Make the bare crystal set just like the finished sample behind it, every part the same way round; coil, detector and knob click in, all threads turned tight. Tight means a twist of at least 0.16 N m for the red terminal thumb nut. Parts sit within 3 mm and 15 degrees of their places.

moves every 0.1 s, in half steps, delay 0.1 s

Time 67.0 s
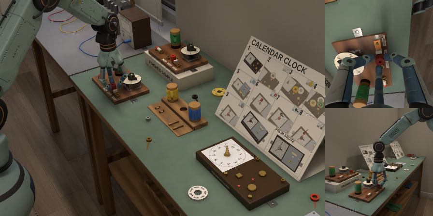C534 R442734640500600500400500508027t500479646i519511647m481511647e407618580

R498500501500388500500
R498500501500396500500
R498500501500434500500
hold
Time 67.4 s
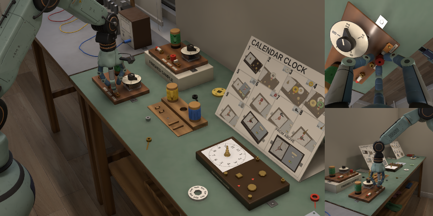C534 R442734641500600500426500433027t500479646i519511647m481511647e407618580

hold
R500500500500500500500
hold
Rt500505500i495498500m504498500
R500500500500502500500
R500500500500504500500i495498500m504498500
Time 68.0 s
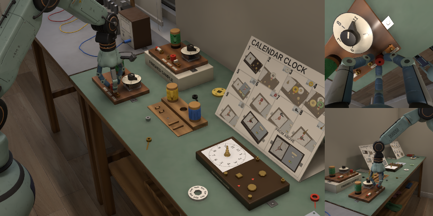C534 R442734641500600500432500426025t500480646i518510647m482510647e407618580

R500500500500504500500t500505500i500500499m501500500
R501500502500506500500t500505500i500500499
R503502501500516500500t500501500i498499499m502499499
R502502499500530500500t500503498i491495497m507495497
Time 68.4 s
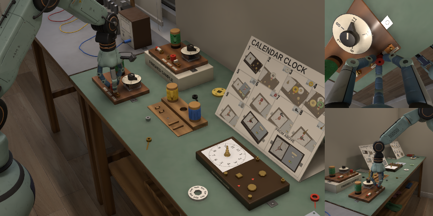C534 R442733641500600500430500429020t500485647i517510647m483510647e407618580

R499500498500564500500t500506496i486492494m512492494
R499500498500596500500t500510495i483491492m515490492
R501500497500614500500i484493492m514492492
R501500497500618500500
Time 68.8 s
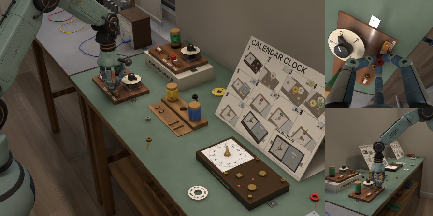C534 R442734641500600500406500467016t500485646i516508647m485508646e407618580

R499500498500616500500
R499500498500618500500
R499500498500616500500
R499498498500616500500
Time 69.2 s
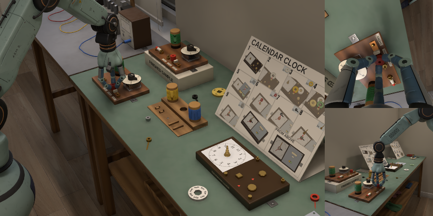C534 R442734640500600500415500552016t500486646i516508647m485508646e407618580

R497498499500618500500
R498500501500618500500
R498500501500616500500
R498498501500618500500
